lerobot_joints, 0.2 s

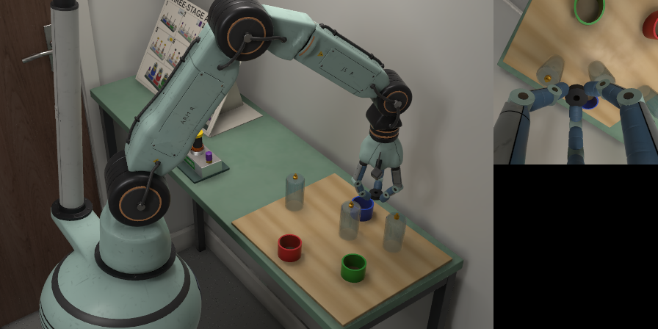R joints 20 22 98 3 53 -123, 459 -174 1008, 0 0 -100, -18 98 0, 23, tips 0 -18 146, 18 10 146, -17 10 146. Torso joints 283. Base. Camera -465 -1045 1991, 45 67 -59, 83 -56 -1
{"j1.pos": 20.5, "j2.pos": 22.1, "j3.pos": 98.0, "j4.pos": 3.0, "j5.pos": 53.1, "j6.pos": -122.5, "grip.pos": 16, "thumb_x.pos": 0.0, "thumb_y.pos": -18.3, "thumb_z.pos": 146.1, "index_x.pos": 17.8, "index_y.pos": 10.0, "index_z.pos": 145.6, "middle_x.pos": -17.1, "middle_y.pos": 9.9, "middle_z.pos": 145.9, "t1.pos": 282.5, "forward.pos": 0.0, "left.pos": 0.0, "turn_left.pos": 0.0}

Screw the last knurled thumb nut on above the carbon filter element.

{"j1.pos": 15.2, "j2.pos": 17.5, "j3.pos": 103.9, "j4.pos": 2.3, "j5.pos": 52.1, "j6.pos": -130.4, "grip.pos": 6, "thumb_x.pos": 0.0, "thumb_y.pos": -6.3, "thumb_z.pos": 140.8, "index_x.pos": 2.7, "index_y.pos": 2.0, "index_z.pos": 138.3, "middle_x.pos": -1.8, "middle_y.pos": 1.2, "middle_z.pos": 137.7, "t1.pos": 282.5, "forward.pos": -0.1, "left.pos": 0.1, "turn_left.pos": 0.0}
